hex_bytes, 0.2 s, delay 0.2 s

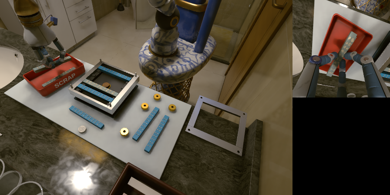R -332 399 491, 0 100 0, 75 0 -66, 16, tips 0 -19 147, 15 9 145, -8 9 148. Camera 481, 3 77 64, 100 -4 0

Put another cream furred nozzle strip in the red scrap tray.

8017F680581D7FF808FDF800800800800800800800800800
